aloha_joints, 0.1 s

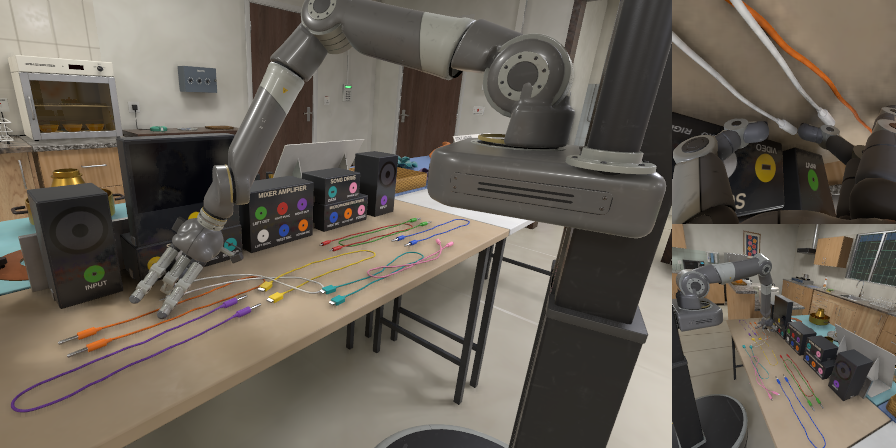R joints 2 69 23 93 36 -9 -148, 701 228 7, 41 30 -86, -47 88 8, 35, tips 0 -31 156, 30 123 158, 0 28 160, -30 125 157. Torso joints 867. Base. Camera -7 718 437, 47 -82 -32, -86 -51 4
[0.041, 1.202, 0.394, 1.625, 0.626, -0.154, -2.584, 0.23, 0.000, -0.031, 0.156, 0.030, 0.123, 0.158, 0.000, 0.028, 0.160, -0.030, 0.125, 0.157, 0.867, 0.000, 0.000, 0.000]

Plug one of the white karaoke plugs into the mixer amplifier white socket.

[0.045, 1.221, 0.399, 1.614, 0.619, -0.155, -2.583, 0.19, 0.000, -0.028, 0.158, 0.030, 0.125, 0.157, 0.000, 0.023, 0.160, -0.030, 0.125, 0.156, 0.867, 0.000, 0.000, 0.001]
